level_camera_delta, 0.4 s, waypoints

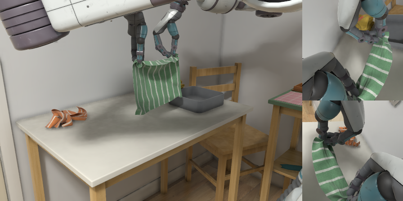R 81 154 1133, 29 96 -5, -94 29 17, 0, tips 22 52 152, 29 70 154, 5 68 153. L -43 158 1013, 3 96 -29, 12 -29 -95, 0, tips 21 -52 151, 29 -69 154, 6 -67 152. Camera 439, 0 30 95, 100 0 0

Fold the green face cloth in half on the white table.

R488500512t501511496i500491497m500498499 L489500512t502489496i500510497m500501500
